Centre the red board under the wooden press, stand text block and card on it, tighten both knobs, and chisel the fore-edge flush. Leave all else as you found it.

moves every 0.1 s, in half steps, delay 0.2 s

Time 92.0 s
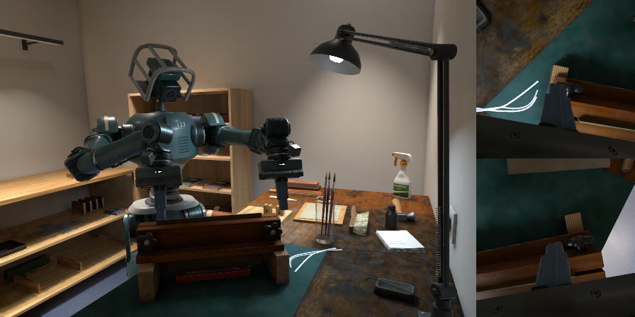C509 R452565442509595469403502477000e384538489 L527564458501595468400499493000e524531548

R531500509490466488500 L484500553490534506500
R532504507491466487500 L485508551490534506500
R529504508491466487500 L487510552490534506500
R529502508490466488500 L486508554490534506500
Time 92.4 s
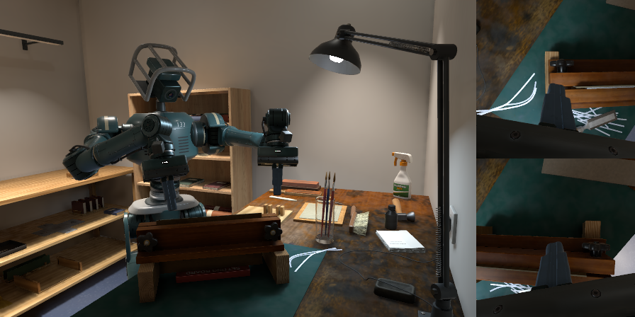C509 R459564444524592468411507455000e381540489 L524562468491592463401496514000e535537561

R530502511492466489500 L485506555492536507500
R530504511492466489500 L486506554492534507500
R531504509490466488500 L485506551490534506500
R530502511490466488500 L484506553491534504500
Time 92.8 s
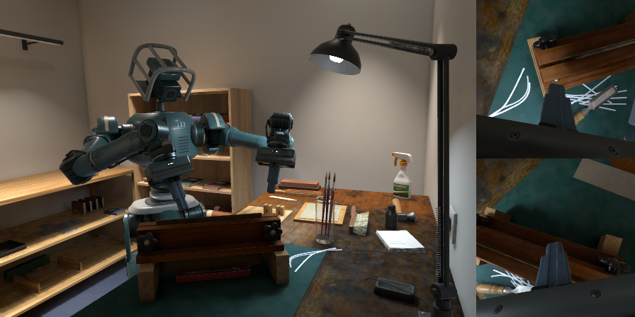C509 R466564446540587471426511433000e379543489 L521563480476589460409494540000e542542573

R530502511492466489500 L486506554491534504500
R529502513493466487500 L486506554490534506500
R529502513493468487500 L486506554490534506500
R528502512490468488500 L486506554490534506500
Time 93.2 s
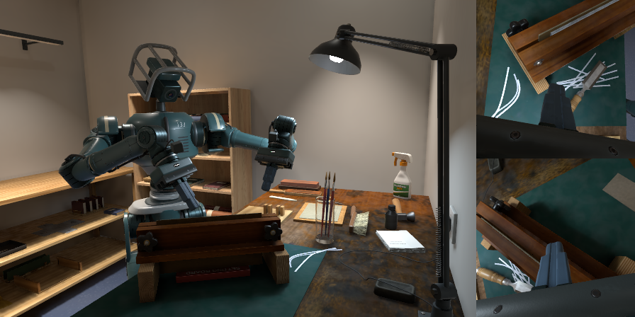C509 R472565449554581478447512416000e379546490 L518564492463585461422495563000e546546584

R529502513490466488500 L485508555492534507500
R529502513492466489500 L487514556493534505500
R529502513490466488500 L489532553491532504500
R528502515490466488500 L490548546493530505500
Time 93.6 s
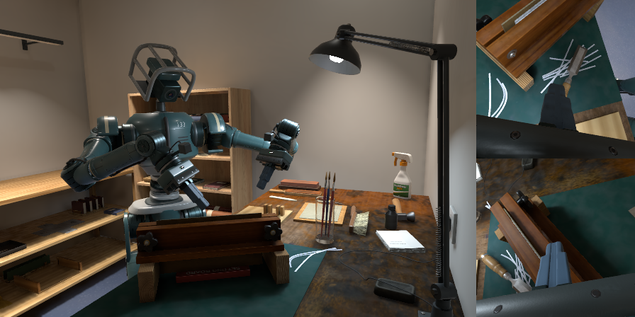C509 R480565452567574490475509404000e380548491 L515566506449579467444498583000e548548594

R527502514492466489500 L492556529495520504500
R527502514492466489500 L496552512
R523502512492468489500 L498534504
R521500511491474491500 L500512500500500500500
